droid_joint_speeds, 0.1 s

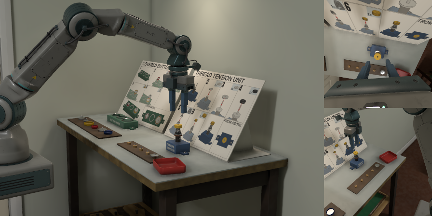R joints 43 38 35 78 -22 71 164, 604 -213 156, 1 1 -100, 16 -99 0, 45. Torso joints 426. Camera -390 -1490 469, 58 80 -19, 81 -59 0

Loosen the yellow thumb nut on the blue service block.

[0.00, 0.00, 0.00, 0.00, 0.00, 0.00, 0.00, 0.59, 0.000]
